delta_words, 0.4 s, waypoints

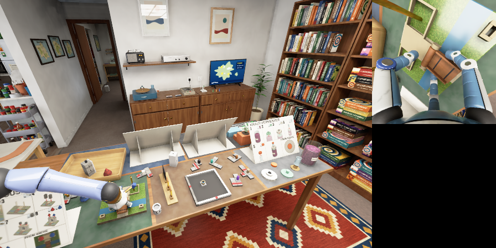R -355 752 534, -14 89 44, 21 46 -86, 60, tips 0 -44 147, 32 17 152, -30 17 153. Base. Camera 801, -1 47 88, 100 2 0

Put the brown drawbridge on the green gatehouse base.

R down 4 tipaway 0 close 15t500500500i497501500m507500499 B500500500
